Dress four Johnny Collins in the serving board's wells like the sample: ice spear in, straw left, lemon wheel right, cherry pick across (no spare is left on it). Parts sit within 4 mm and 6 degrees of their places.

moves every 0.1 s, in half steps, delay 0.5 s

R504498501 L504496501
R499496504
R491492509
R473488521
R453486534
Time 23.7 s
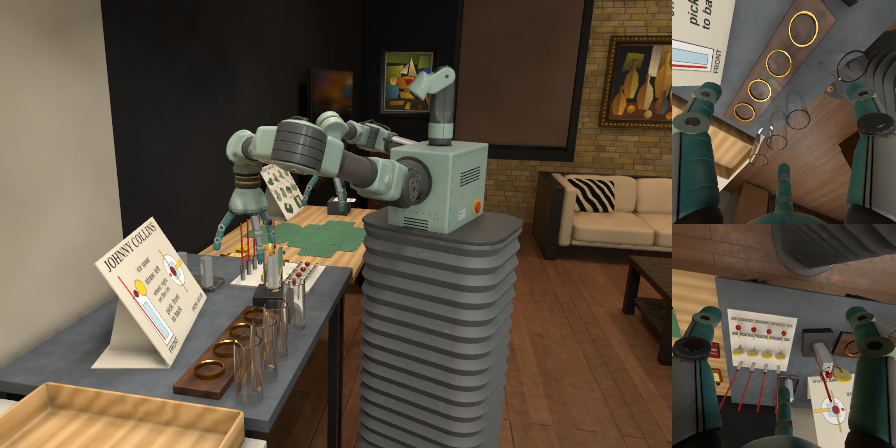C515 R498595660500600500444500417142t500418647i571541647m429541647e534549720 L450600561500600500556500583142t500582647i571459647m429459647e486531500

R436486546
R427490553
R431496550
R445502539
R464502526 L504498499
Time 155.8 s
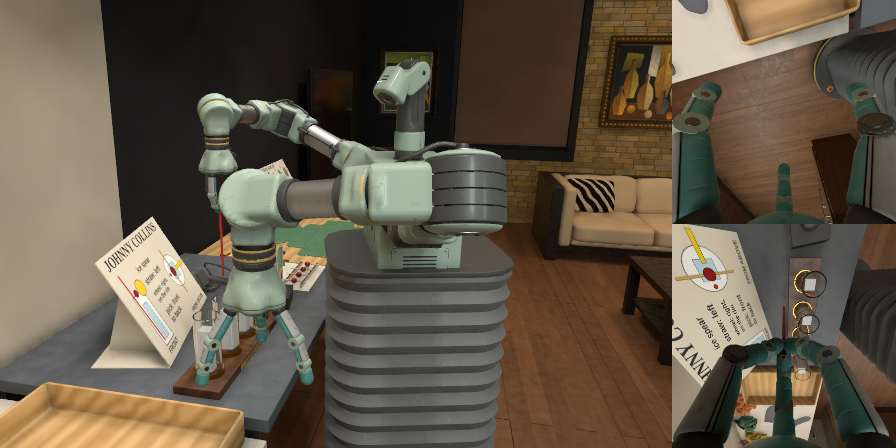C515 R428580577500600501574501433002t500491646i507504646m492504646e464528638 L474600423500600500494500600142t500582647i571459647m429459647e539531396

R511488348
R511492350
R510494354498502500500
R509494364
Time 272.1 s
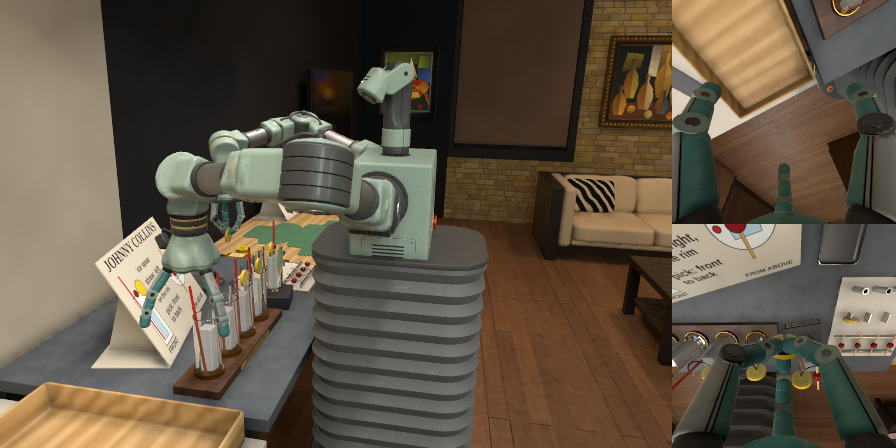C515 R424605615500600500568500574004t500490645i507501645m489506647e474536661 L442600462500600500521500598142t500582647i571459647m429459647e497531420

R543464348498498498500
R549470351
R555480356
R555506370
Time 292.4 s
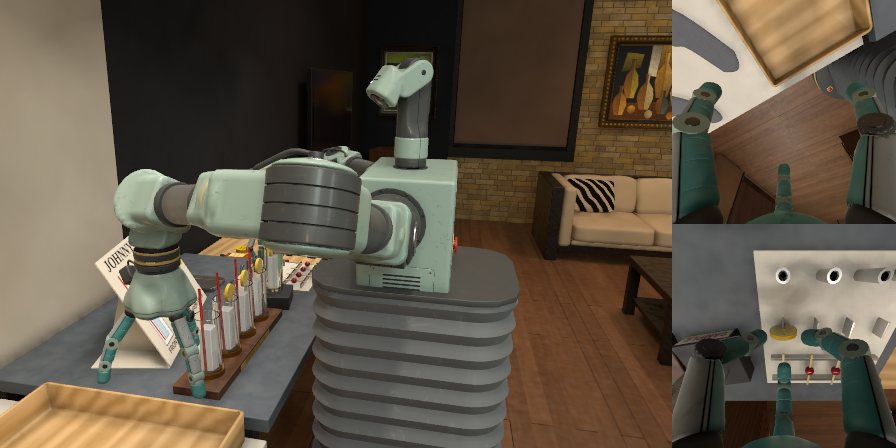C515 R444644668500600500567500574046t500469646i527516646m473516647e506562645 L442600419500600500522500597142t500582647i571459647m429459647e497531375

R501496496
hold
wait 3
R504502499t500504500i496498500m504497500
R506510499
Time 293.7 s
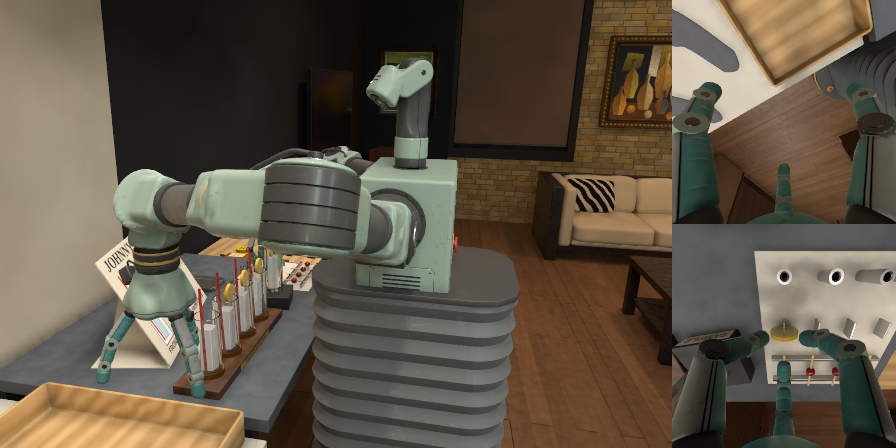C515 R444645667500600500567500574038t500473646i523514646m477513647e506562645 L442600419500600500522500597142t500582647i571459647m429459647e497531375

R502516498t500504500i496498500m504497500
Rt500504500i496498500m504497500
Rt500504500i496498500m504497500
Rt500504500i496498500m505498500
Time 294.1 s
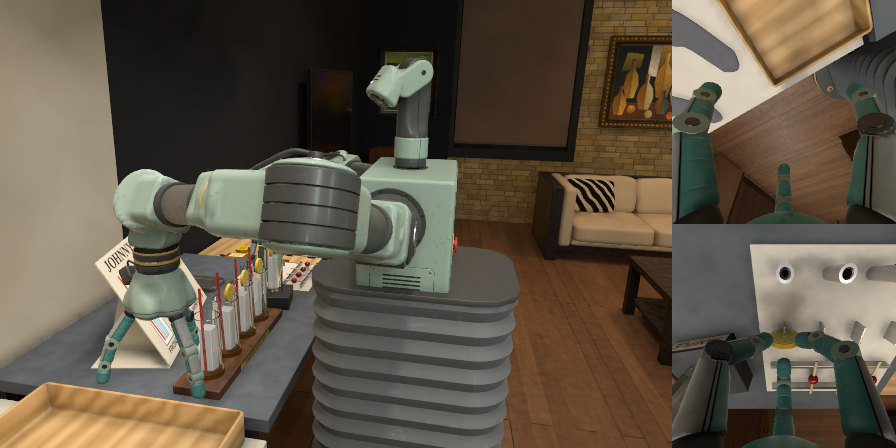C515 R444652667500600500567500574029t500478646i519511646m481511647e505566644 L442600419500600500522500597142t500582647i571459647m429459647e497531375

Rt500504500i496497500m505498500
Rt500504500i496497500m505498500
Rt500504501i495497500m501500500
Rt500499500i495498500
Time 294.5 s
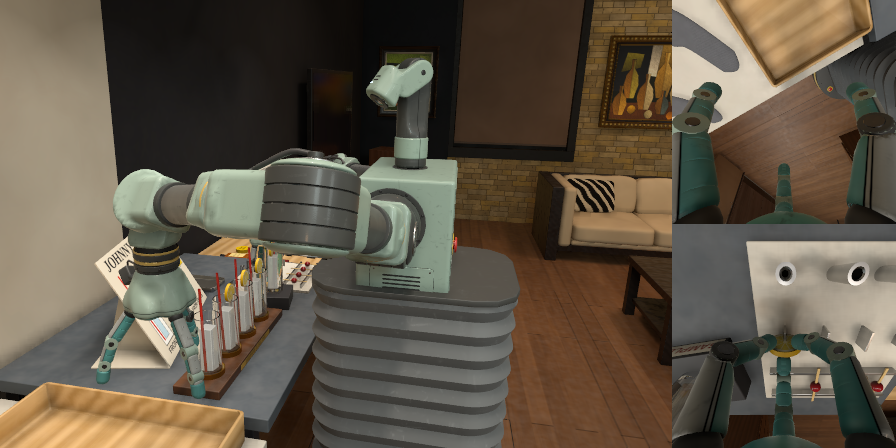C515 R444654667500600500567500574018t500483646i515509647m486508647e505567644 L442600419500600500522500597142t500582647i571459647m429459647e497531375

Ri494498500
R504490501i494497499m501499499
R502480498t500502499i497499498m504498498
R502460496t500506498i493497496m508495496
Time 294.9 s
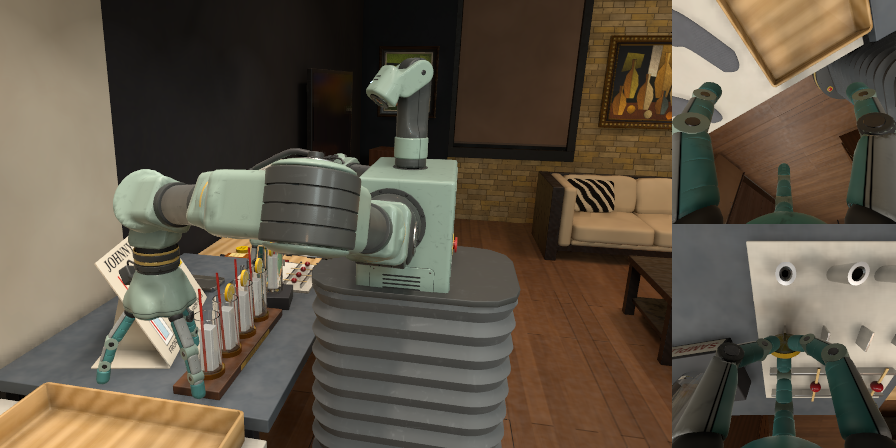C515 R444654667500600500567500574011t500487647i512506647m488507648e505567644 L442600419500600500522500597142t500582647i571459647m429459647e497531375

R499440492t500510496i490495493m513493493
R491416479t500509496i489495493m514493493
R482400465m513493493
R472384450498500500500e491430491
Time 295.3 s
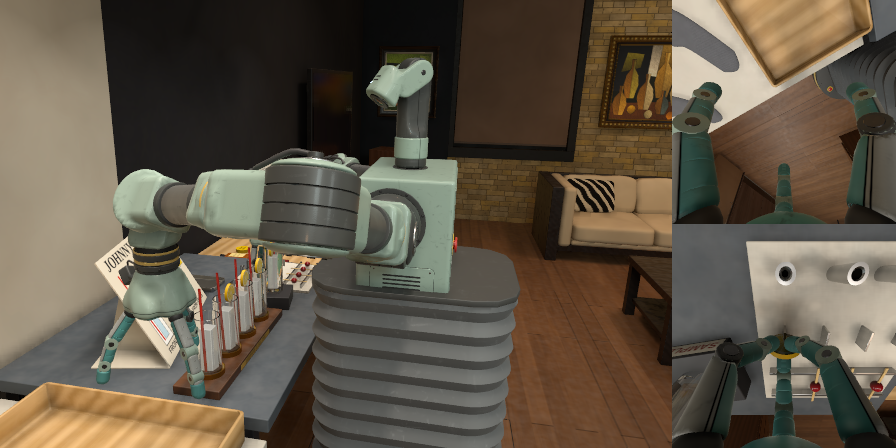C515 R444653667500600500567500574010t500485646i508504648m487507648e505567644 L442600419500600500522500597142t500582647i571459647m429459647e497531375

R468376437
R463370429
R461370423
R460376416
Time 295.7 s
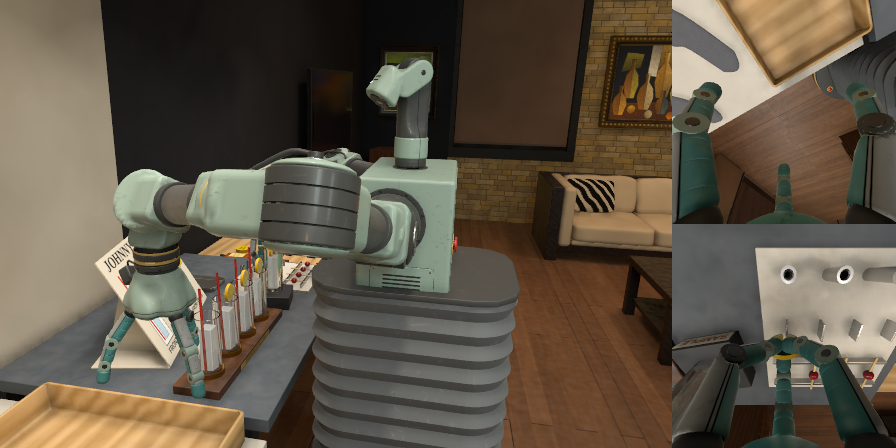C515 R443643665500600500567500574004t500490645i507501645m489506647e507561645 L442600419500600500522500597142t500582647i571459647m429459647e497531375

R459388408
R455408393
R453430381
R452450367
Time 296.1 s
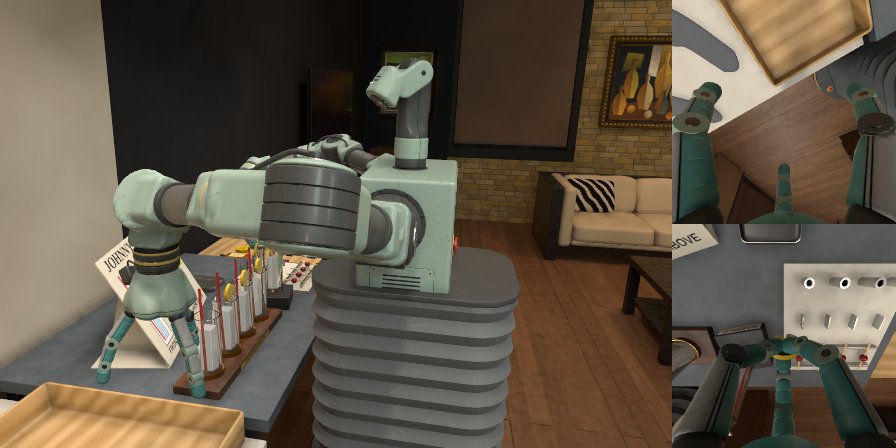C515 R437625656500600500567500574004t500490645i507501645m489506647e505550643 L442600419500600500522500597142t500582647i571459647m429459647e497531375

R455464359
R460470354
R464472352
R473472349
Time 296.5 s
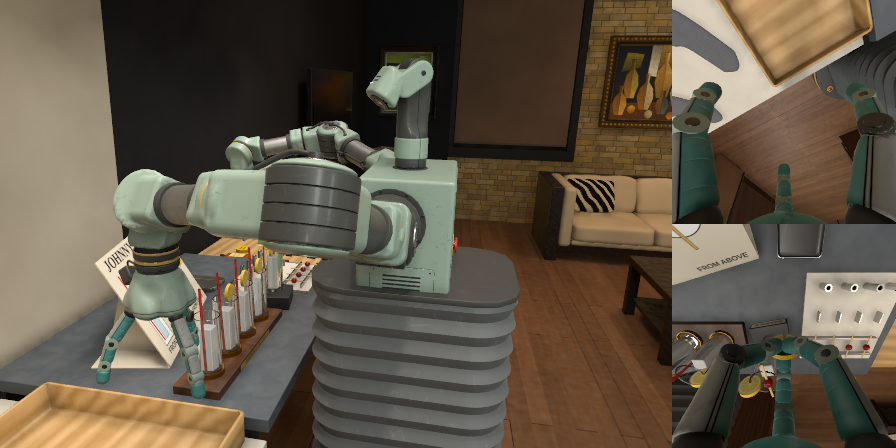C515 R430610641500600500567500574004t500490645i507501645m489506647e501541639 L442600419500600500522500597142t500582647i571459647m429459647e497531375

R477472350
R485474349
R491474348
R497474346
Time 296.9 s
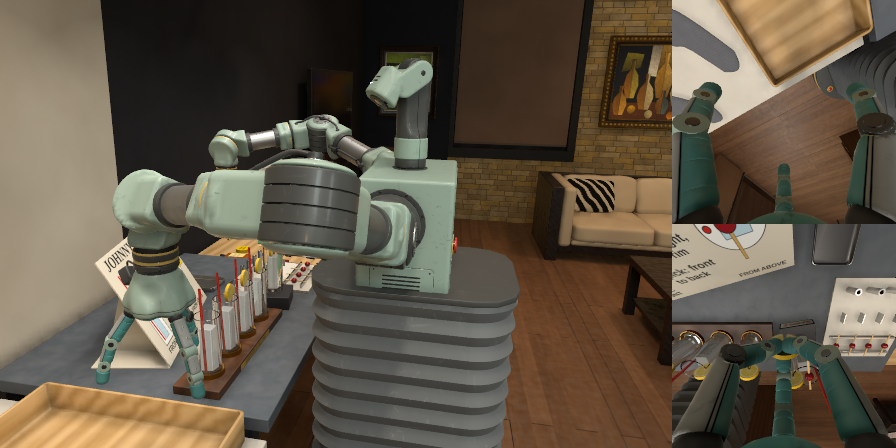C515 R423605620500600500567500574004t500490645i507501645m489506647e493537632 L442600419500600500522500597142t500582647i571459647m429459647e497531375

R503474347
R511474348
R517474349
R523474350
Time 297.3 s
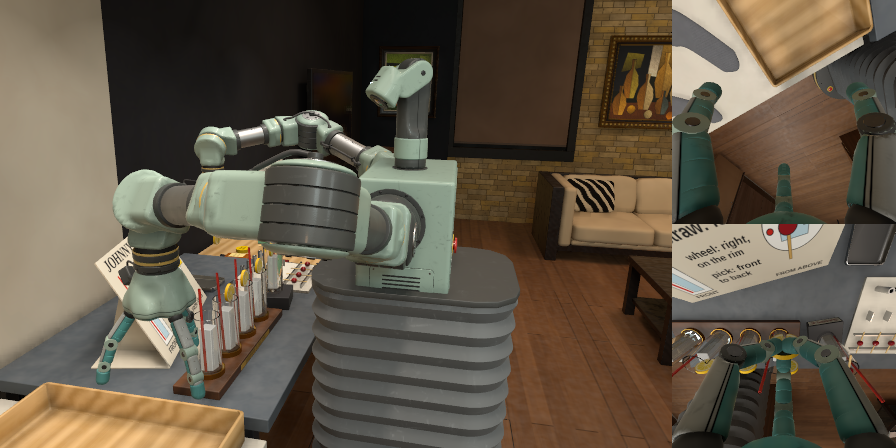C515 R420602597500600500567500574004t500490645i507501645m489506647e485534624 L442600418500600500522500597142t500582647i571459647m429459647e497531375

R529474350i490498495
R535476351
R541478352
R547484355
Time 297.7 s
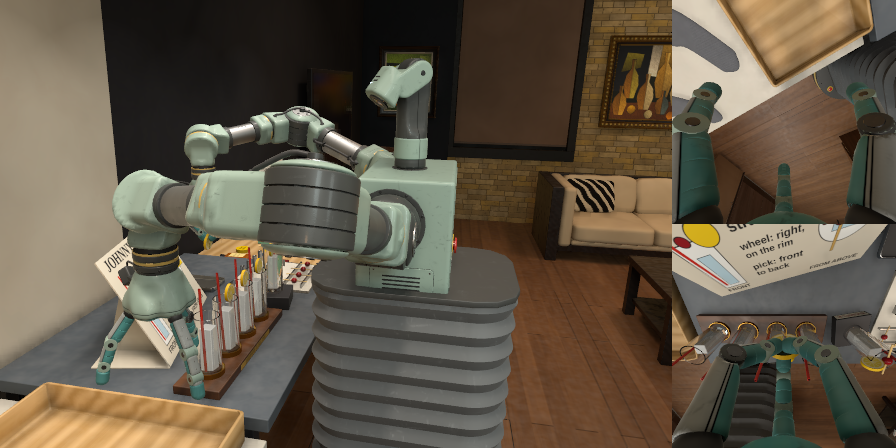C515 R420598574500600500567500574004t500490645i507501645m489506647e478531614 L442600418500600500522500597142t500582647i571459647m429459647e497531375

R548494361
R548518379
R541544400
R531572433
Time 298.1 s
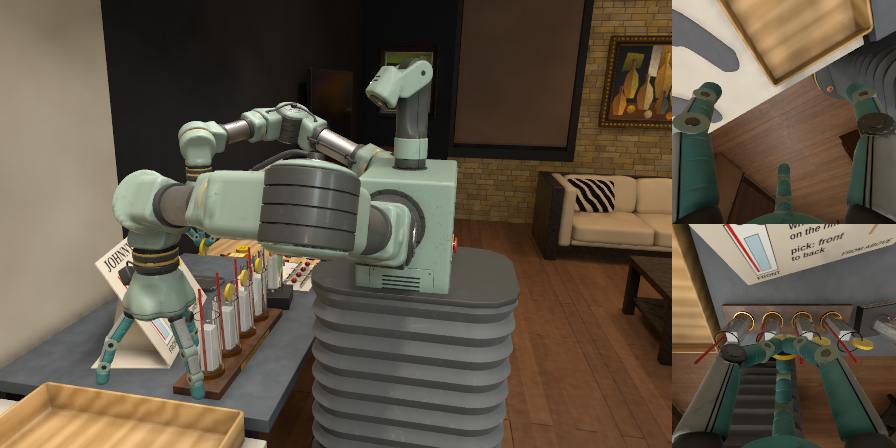C515 R424595552500600500567500574004t500490645i507501645m488506647e472528603 L442600418500600500522500597142t500582647i571459647m429459647e497531375

R519588460
R512582481
R507566495
R504540499
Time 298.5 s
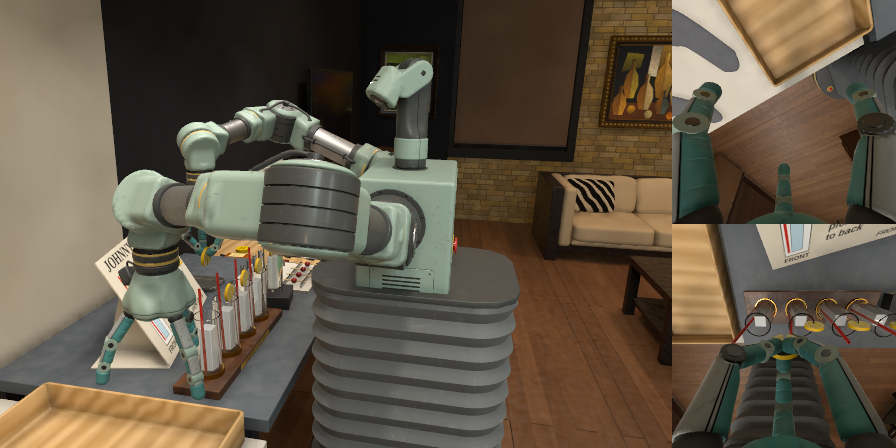C515 R430596532500600500567500574004t500490645i507501645m488506647e468528592 L442600418500600500522500597142t500582647i571459647m429459647e497531375

hold
hold
hold
hold
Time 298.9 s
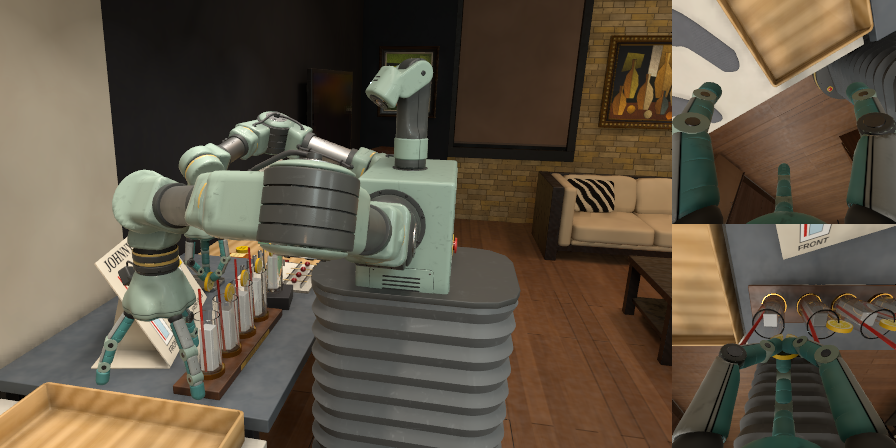C515 R432609527500600500567500574004t500490645i507501645m488506647e464535589 L442600419500600500522500597142t500582647i571459647m429459647e497531375

hold
hold
R503498504
hold
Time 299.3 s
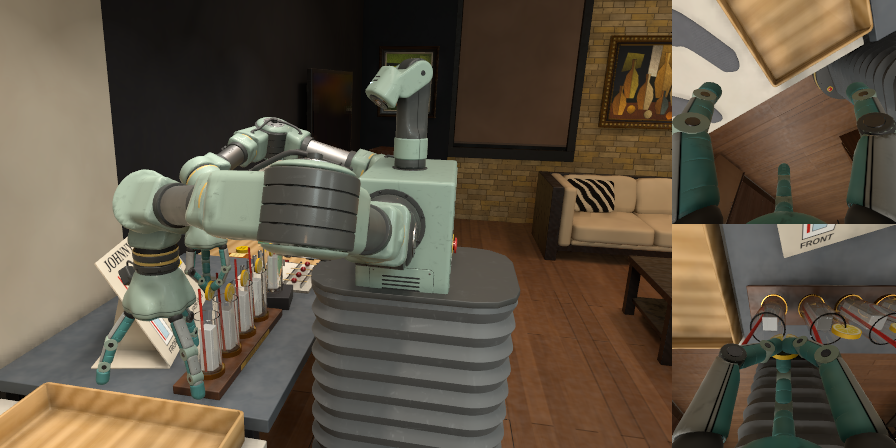C515 R432611526500600500567500574004t500490645i507501645m488506647e463537589 L442600418500600500522500597142t500582647i571459647m429459647e497531375

R503498504i490499495m513492492
R503496504
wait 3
R502504500500502498500
R502510500499502494500
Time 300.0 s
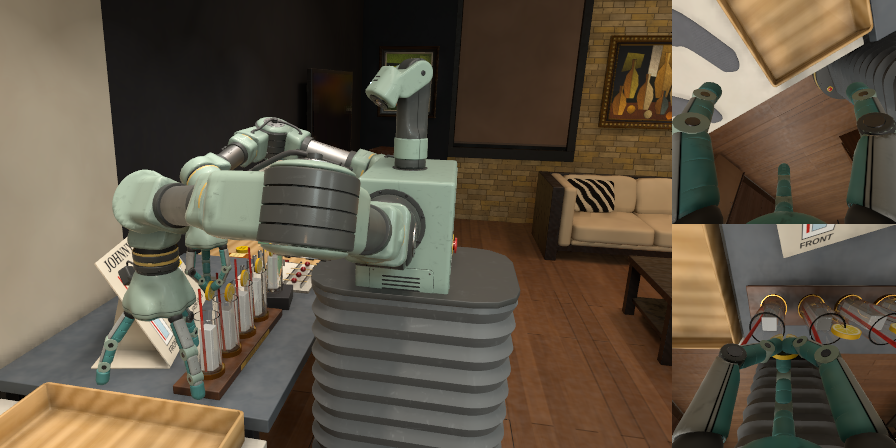C515 R432611527500600500567500574004t500490645i507501645m488506647e463537589 L442600418500600500522500597142t500582647i571459647m429459647e497531375

R500520500499502490500
R500528500498502488500
R500532502497502490500
R502536502
R502534502
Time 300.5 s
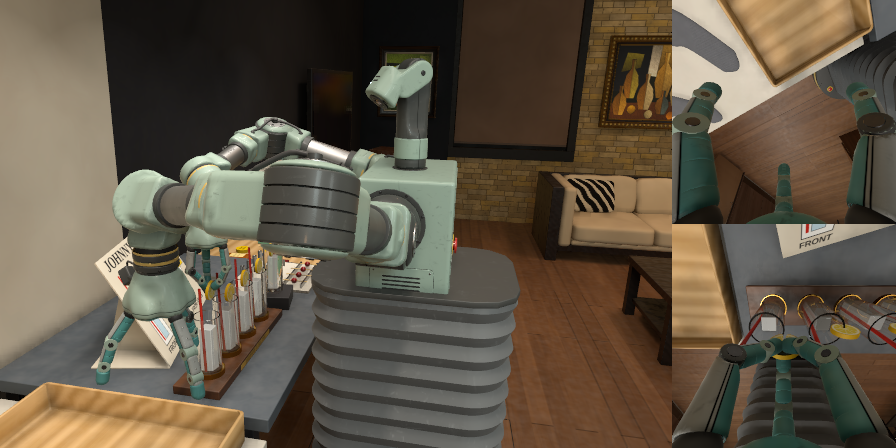C515 R432612527501600500568500574004t500490645i507501645m489506647e463537589 L442600418500600500522500597142t500582647i571459647m429459647e497531375

R504534502
R502526502
R504520502
R502512502
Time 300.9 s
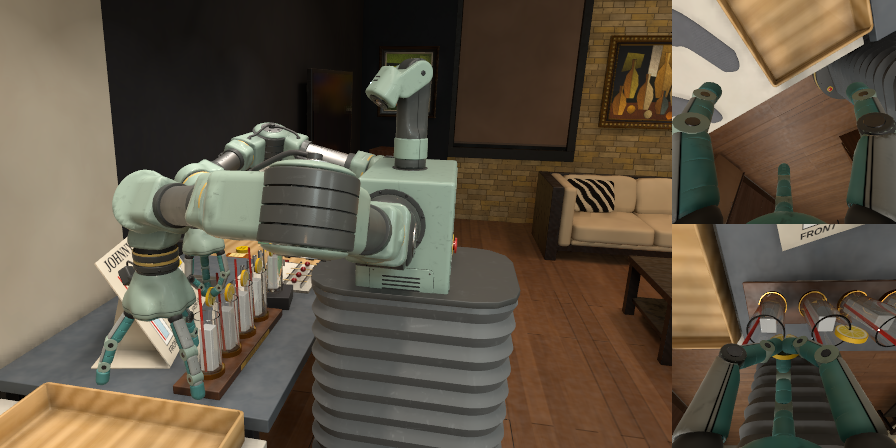C515 R432616527507600498568497573004t500490645i507501645m489506647e462541588 L442600418500600500522500597142t500582647i571459647m429459647e497531375

hold
hold
hold
hold
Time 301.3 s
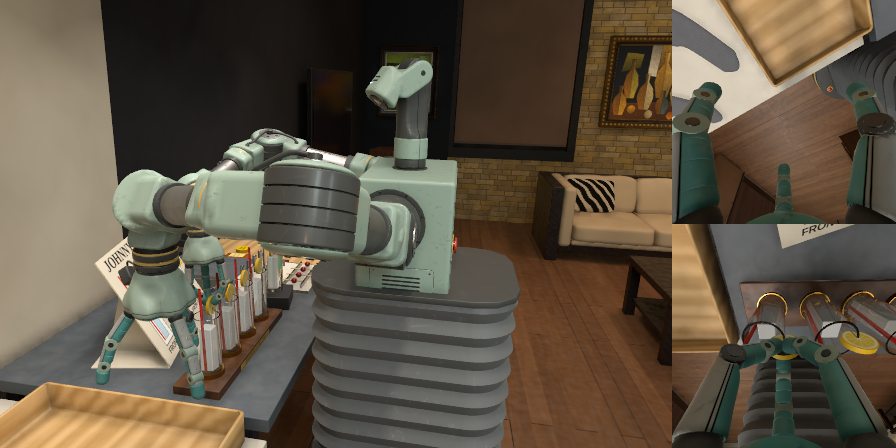C515 R432621527507600498568496573004t500490645i507501645m489506647e461545588 L442600418500600500522500597142t500582647i571459647m429459647e497531375

Rt500503499i495500498m507496497
Rt500501500i499500500m501500500
Rt500498500i501501500m499501500
R504496501t500497500i502501500m498501500
R504488501t500496500i503502500m497501499
R504476501t500491500i511507500m494503499
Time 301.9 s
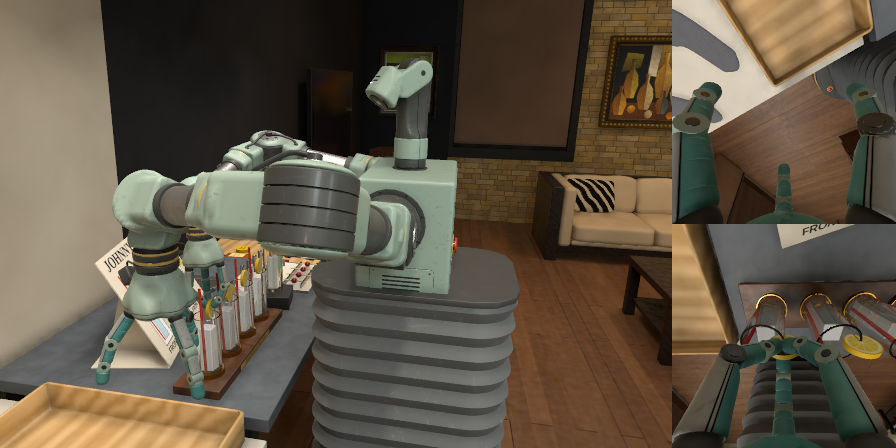C515 R432622527507600498568496573004t500490645i507501645m488506647e461545588 L442600418500600500522500597142t500582647i571459647m429459647e497531375

R504454501t500491501i510508500m494504499
R504430502t500494501i508507501m496503500
R505406509500502500500t500497501i504504501
R508390519500506500500
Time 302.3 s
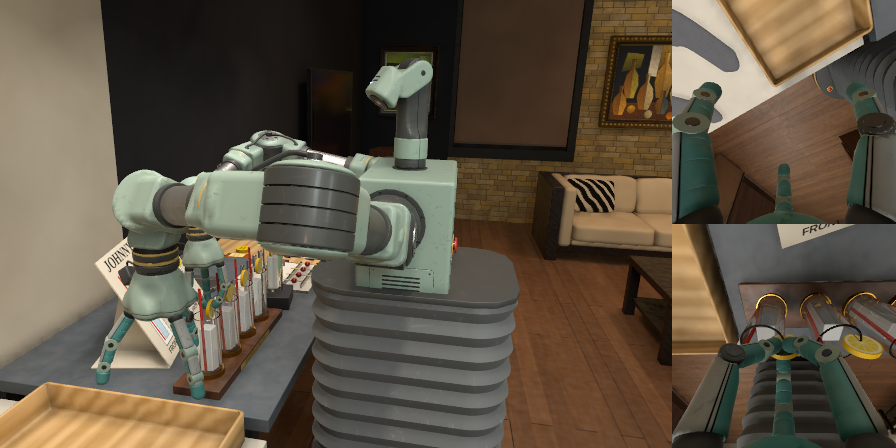C515 R432622527507600498568496573009t500488645i508502646m486508648e461545588 L442600418500600500522500597142t500582647i571459647m429459647e497531375

R514396546500514502500
R522412577498522502500
R530440611498532504500
R537460636497540506500
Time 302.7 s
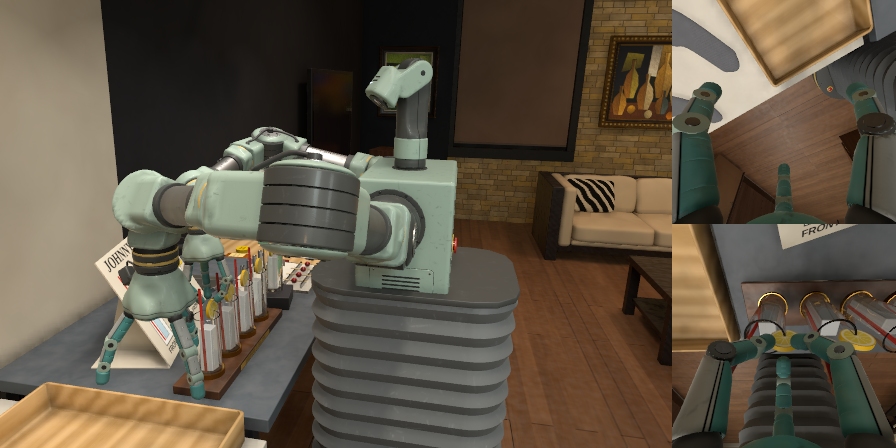C515 R432616527507600498568497573026t500479646i518510646m481511647e462540588 L442600418500600500522500597142t500582647i571459647m429459647e497531375

R541476650497544506500
R543484655497546506500e588492630
R543486657497546506500
R543488655499548508500
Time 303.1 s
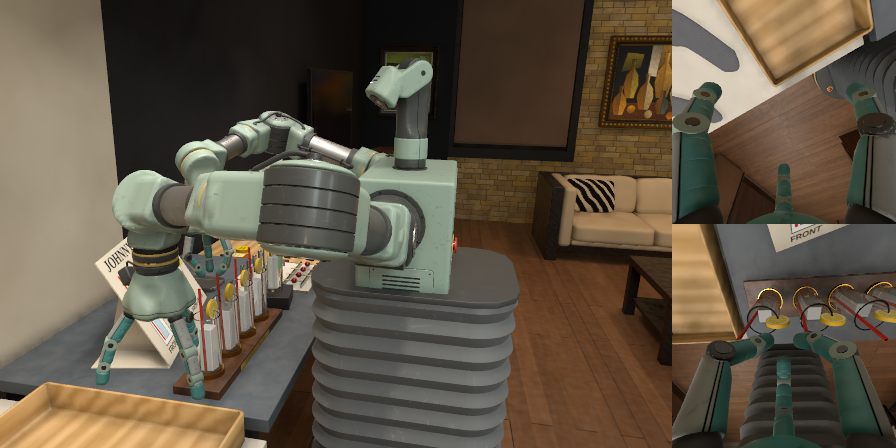C515 R434601533506600497573498568028t500478646i519510646m481511647e468531597 L442600418500600500522500597142t500582647i571459647m429459647e497531375

R543488655499548508500
R545488655501548508500
R545488657501546506500
R545488657501546506500
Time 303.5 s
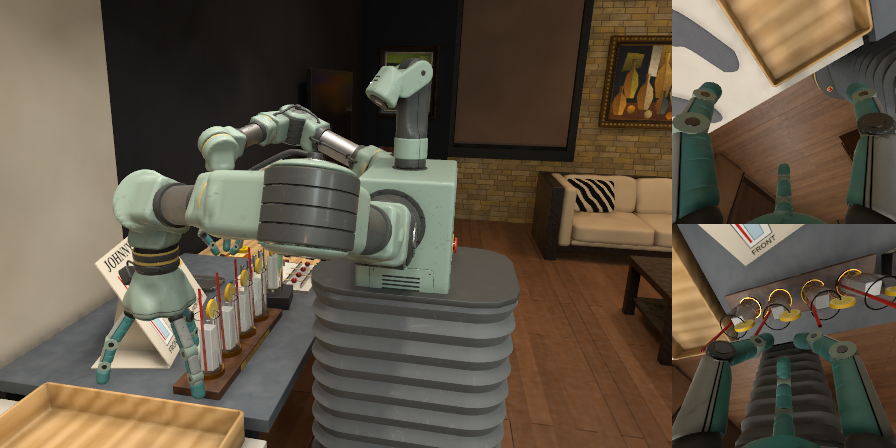C515 R439597555502600495587501550028t500478646i519510646m481511647e481530617 L442600419500600500522500597142t500582647i571459647m429459647e497531375

R543490657501546506500
R543488657501548508500
R543488655501548508500
R543488655503548508500
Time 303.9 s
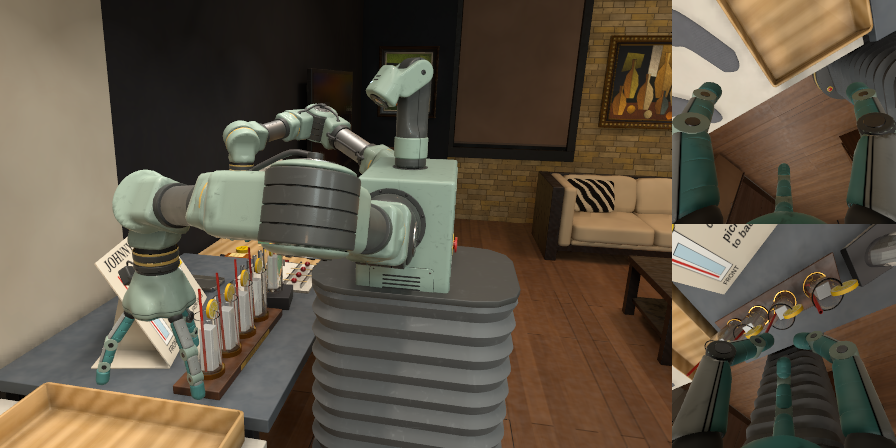C515 R445596578496600494596505527028t500478646i519510646m481511647e499531634 L442600418500600500522500597142t500582647i571459647m429459647e497531375

R543490655503548506500
R543494655503546506500e593528530
R543498655505546507500
R541506652505546507500
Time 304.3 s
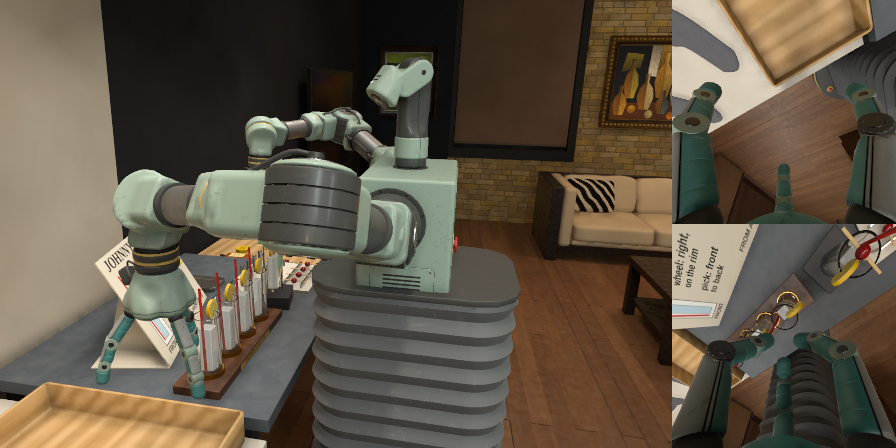C515 R451594601491600496600509503028t500478646i519510646m481511647e517535645 L442600419500600500522500597142t500582647i571459647m429459647e497531375

R540522646505546505500
R539542640505544505500
R538566630505540505500
R535584623505538505500
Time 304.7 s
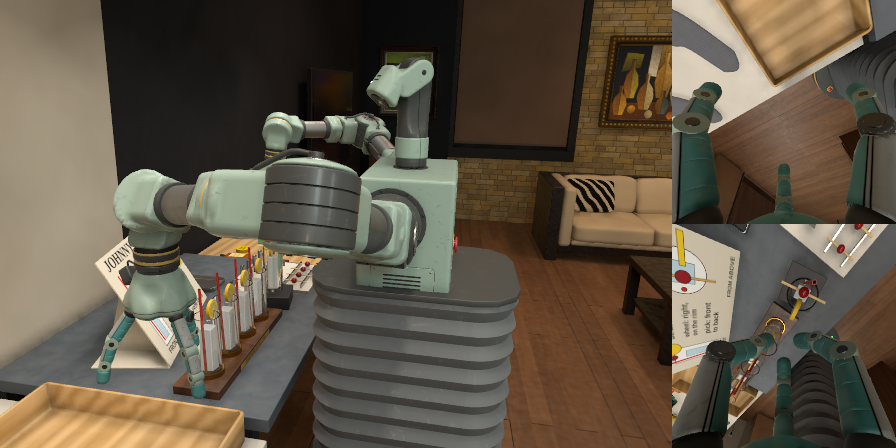C515 R457593625487599499597513479028t500478646i519510646m481511647e532540650 L442600419500600500522500597142t500582647i571459647m429459647e497531375

R534596617505536505500
R534602617506536503500
R532604615506534503500
R532606615506534503500
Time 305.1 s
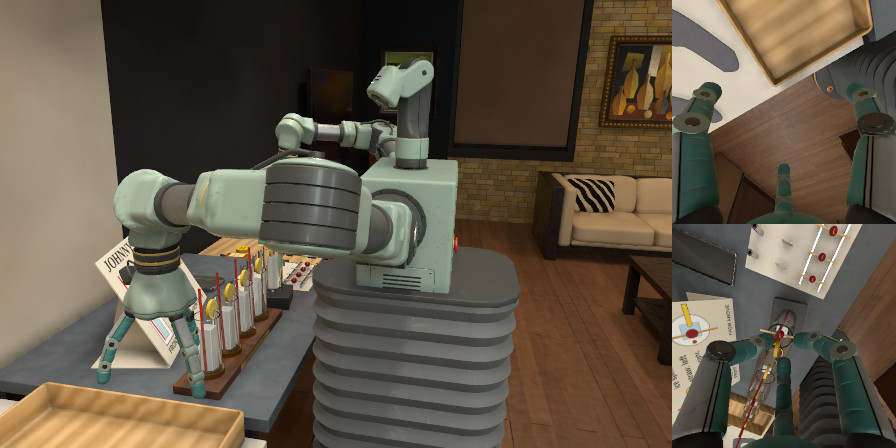C515 R462597646484599505589516457028t500478646i519510646m481511647e542547653 L442600419500600500522500597142t500582647i571459647m429459647e497531375

R532606613505534505500
R532604613507536505500
R532604613507536505500
R532602613508536503500
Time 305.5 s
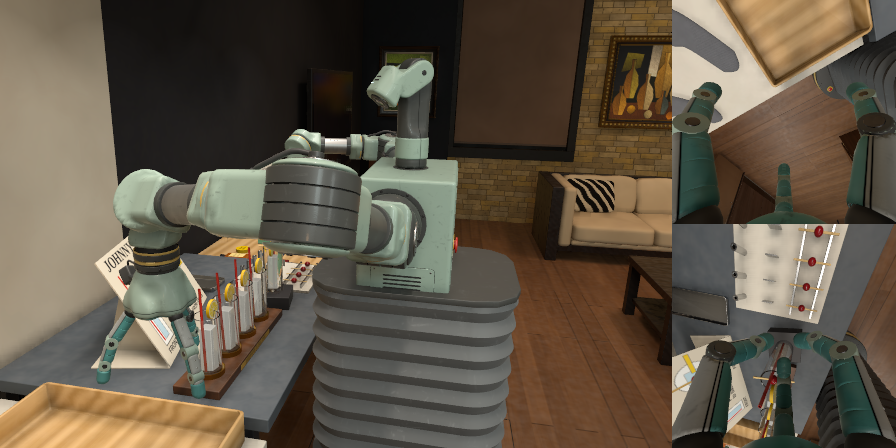C515 R467611665484598510579519442028t500478646i519510646m481511647e547554654 L442600419500600500522500597142t500582647i571459647m429459647e497531375

R530600611506534503500
R529594603506532503500
R523578586506526503500
R518558563506520503500
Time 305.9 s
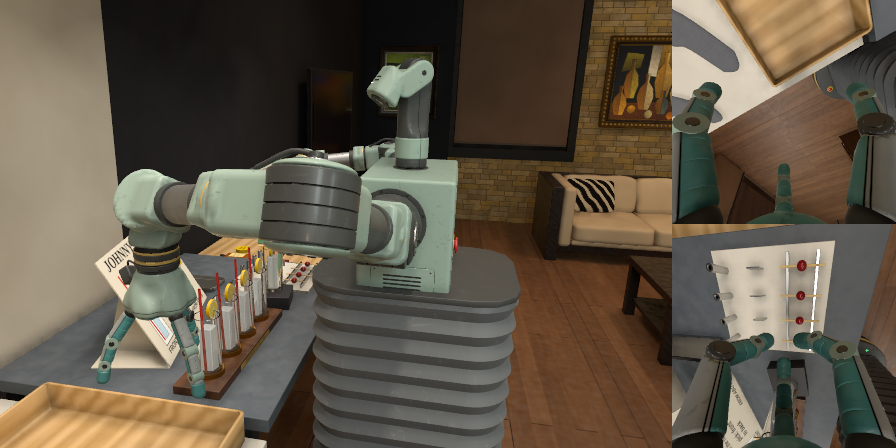C515 R471627682485598515567522429028t500478646i519510646m481511647e547558654 L442600419500600500522500597142t500582647i571459647m429459647e497531375

R511532538
R508514517
hold
hold
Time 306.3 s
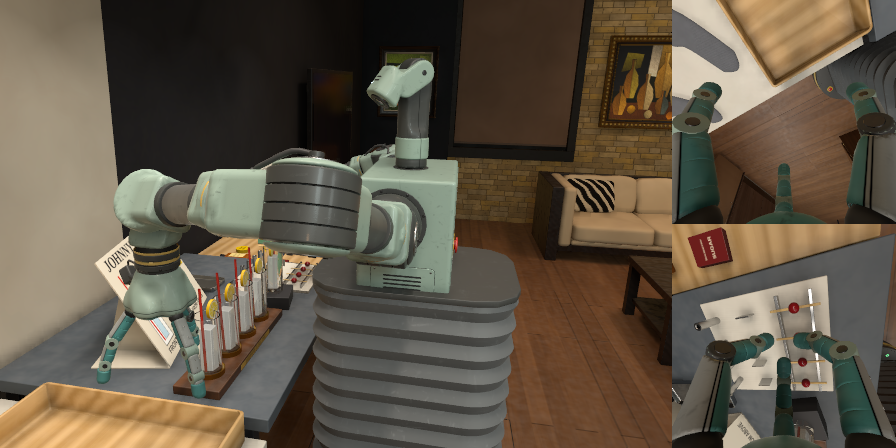C515 R476643698487597520554524419028t500478646i519510646m481511647e541562654 L442600419500600500522500597142t500582647i571459647m429459647e497531375

hold
hold
hold
hold
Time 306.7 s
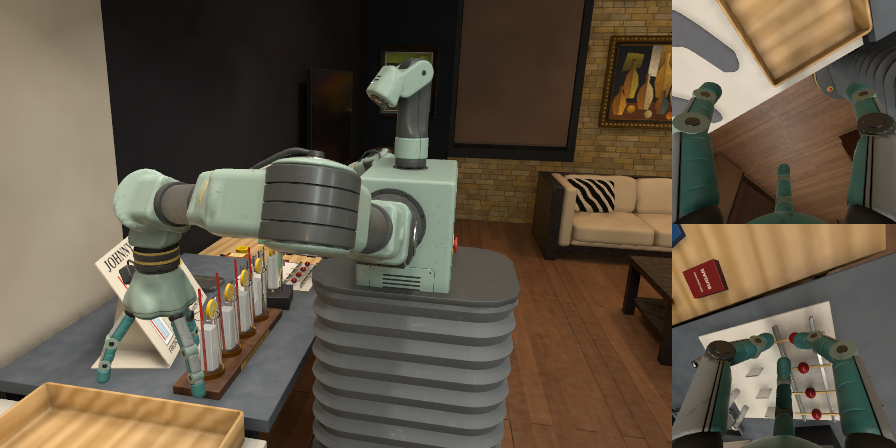C515 R477649705487597522548526416028t500478646i519510646m481511647e538564654 L442600419500600500522500597142t500582647i571459647m429459647e497531375

hold
hold
hold
R501496496
R501496494
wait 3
R500502498
R500508498
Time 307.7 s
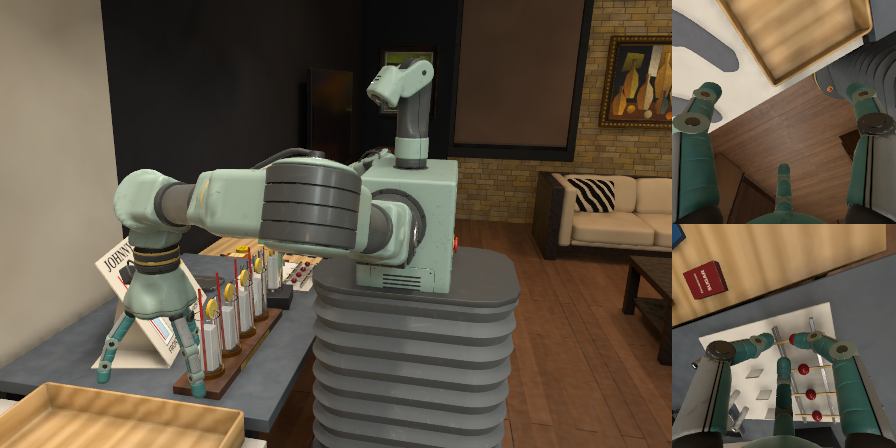C515 R477649705487597523548526416028t500478646i519510646m481511647e538564654 L442600419500600500522500597142t500582647i571459647m429459647e497531375

R501522496
R501532496
R501542496
R500544498
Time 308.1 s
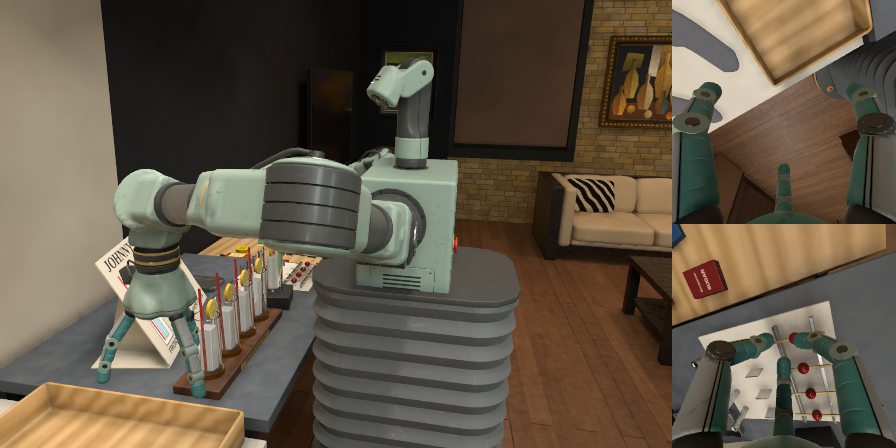C515 R477649705487597523548526416028t500478646i519510646m481511647e538564654 L442600419500600500522500597142t500582647i571459647m429459647e497531375

R500538498
R500528498
hold
hold
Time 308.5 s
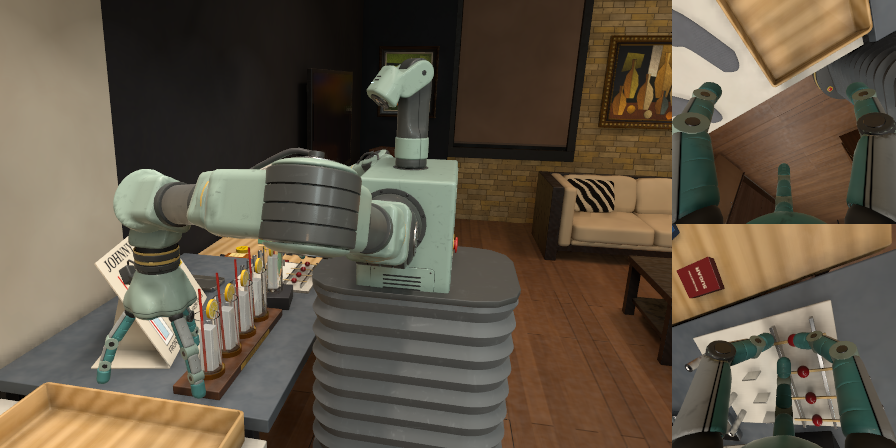C515 R477653704487597523548526416028t500478646i519510646m481511647e537566654 L442600419500600500522500597142t500582647i571459647m429459647e497531375

R502500498
hold
hold
hold
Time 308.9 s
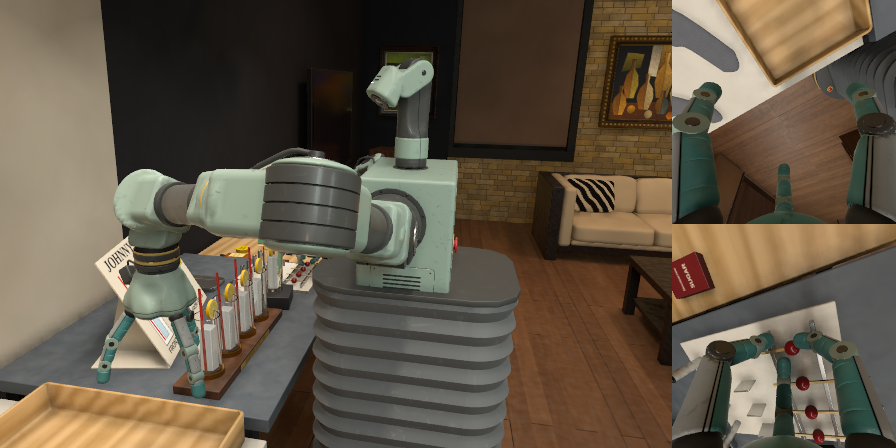C515 R477659704487597523548526416028t500478646i519510646m481511647e534569653 L442600419500600500522500597142t500582647i571459647m429459647e497531375

Ri497499500m503499500
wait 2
Ri497499500m502498500
Ri497498500m502498500
hold
Rm503499500
